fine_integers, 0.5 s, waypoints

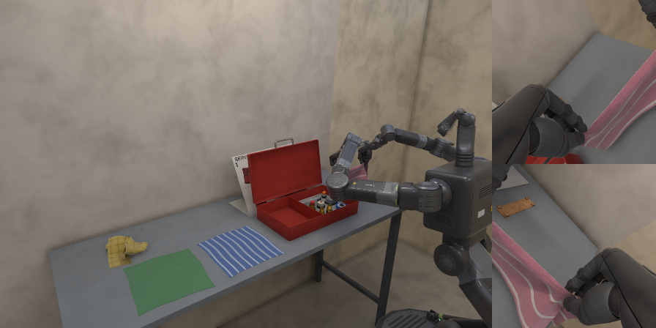R 589 -111 141, 0 -1 -100, 97 26 0, 0, tips 14 40 124, 22 52 126, 3 51 125, -13 47 122, -27 49 109. L 587 86 140, -1 0 -100, -97 24 1, 0, tips 14 -41 125, 24 -51 126, 6 -51 125, -10 -43 56, -22 -42 51. Base. Camera -538 1387 782, 79 -50 -34, -54 -84 -1
58850,-11098,14146,19145,24882,-76,0,1436,4038,12408,2235,5240,12619,325,5136,12505,-1267,4701,12189,-2724,4874,10948,58703,8626,13987,19388,-24654,-125,0,1430,-4082,12507,2403,-5067,12572,559,-5070,12549,-1047,-4267,5569,-2213,-4214,5078,0,0,0

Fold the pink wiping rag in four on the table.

59143,-11171,14195,19147,24842,-39,0,1767,6197,11483,1977,3863,12059,402,4645,12259,-1264,4771,12184,-2713,4871,10948,58953,8743,14033,19424,-24679,-97,0,1695,-5937,11836,2087,-4059,12154,536,-4249,12160,-1067,-4264,5556,-2155,-4174,5087,-2,-1,0
